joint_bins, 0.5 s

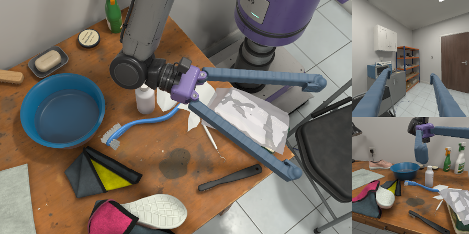R joints -13 50 102 69 96 34, 490 495 369, -56 82 -7, 82 55 -14, 190. Torso joints 195. Camera 950 594 1153, -28 -33 -90, -81 59 3

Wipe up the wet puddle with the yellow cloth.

135 121 140 132 113 138 246 128
